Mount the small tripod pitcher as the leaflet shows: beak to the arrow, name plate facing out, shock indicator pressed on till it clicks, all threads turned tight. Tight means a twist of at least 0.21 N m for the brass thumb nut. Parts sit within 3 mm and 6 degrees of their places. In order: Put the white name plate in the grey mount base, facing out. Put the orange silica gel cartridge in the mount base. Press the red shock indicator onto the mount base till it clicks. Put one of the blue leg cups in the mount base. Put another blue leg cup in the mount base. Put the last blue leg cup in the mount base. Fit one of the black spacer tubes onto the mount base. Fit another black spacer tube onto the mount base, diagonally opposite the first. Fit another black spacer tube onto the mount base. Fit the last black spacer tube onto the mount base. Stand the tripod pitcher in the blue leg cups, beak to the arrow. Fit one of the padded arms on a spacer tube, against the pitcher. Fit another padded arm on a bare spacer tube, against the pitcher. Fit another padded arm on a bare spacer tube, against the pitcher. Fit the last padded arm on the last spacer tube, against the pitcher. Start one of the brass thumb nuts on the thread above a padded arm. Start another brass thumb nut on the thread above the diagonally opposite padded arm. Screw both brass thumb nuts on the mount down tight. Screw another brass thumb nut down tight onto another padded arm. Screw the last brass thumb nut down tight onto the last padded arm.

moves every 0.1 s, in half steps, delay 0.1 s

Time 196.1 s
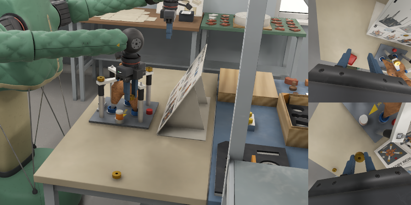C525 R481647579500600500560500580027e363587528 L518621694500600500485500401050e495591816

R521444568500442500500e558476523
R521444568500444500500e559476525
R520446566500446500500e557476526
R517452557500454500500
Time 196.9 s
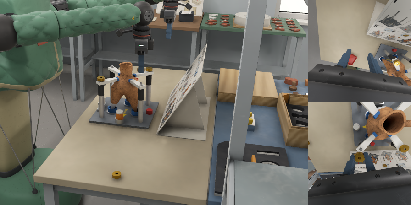C525 R489630601500600500497500600027e380578535 L518621695500600500485500401050e495591816

R498514505
hold
R498500501
hold
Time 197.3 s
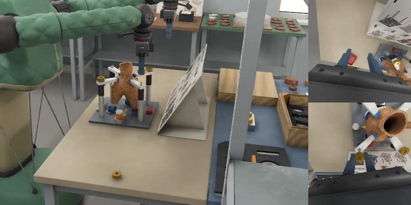C525 R489632602500600500495500600027e381579535 L518621694500600500485500401050e495591816

hold
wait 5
R499508503
R499518503e513508502
R499528503e513510502
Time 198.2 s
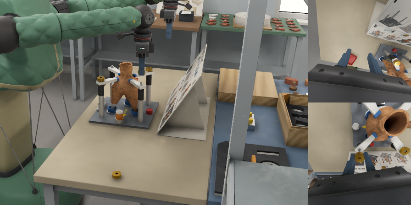C525 R489634602500600500495500600027e381579535 L518621695500600500485500401050e495591816

R498530501e514516501
R496530502e514516501
R497524504
R499516503
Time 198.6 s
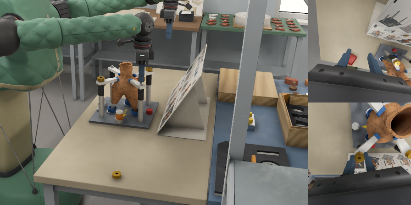C525 R489640602500600500495500600027e382581535 L518621694500600500485500401050e495591816

R499510503
R499504503
hold
hold
R499500503500532500500
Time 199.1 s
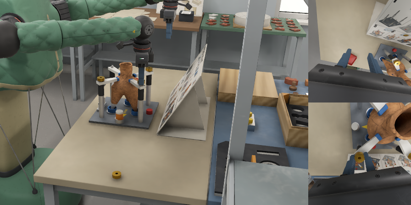C525 R489643602500600500495500600027e382582535 L518621695500600500485500401050e495591816

R499500503500568500500e510494506
R499500503500596500500
R499500503500608500500e511488508
R499498503500616500500
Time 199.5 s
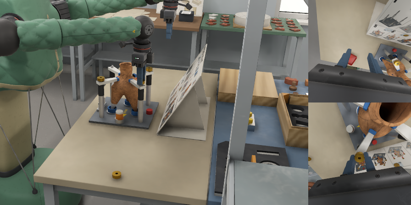C525 R489643602500600500545500589027e381580535 L518621695500600500485500401050e495591816

R499498503500614500500e512486509
R499498503500614500500
R499498503500612500500e512486509
R499498503500612500500
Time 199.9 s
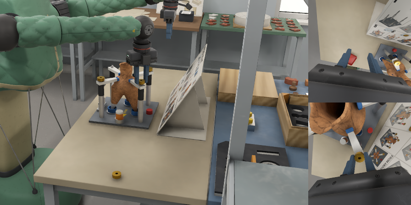C525 R489643602500600500593500536027e381577536 L518621695500600500485500401050e495591816

R498498501500612500500e512486509
R498498501500616500500
R498498501500614500500e514480513
R499498503500614500500
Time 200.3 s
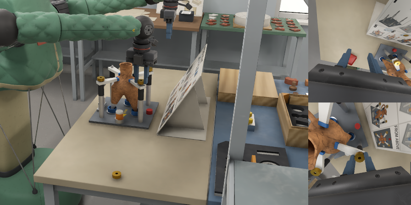C525 R489643602500600500590500457027e381574537 L518621695500600500485500401050e495591816

R499498503500616500500e514480513
R497498504500612500500
R497498504500612500500e515480515
R496498502500616500500
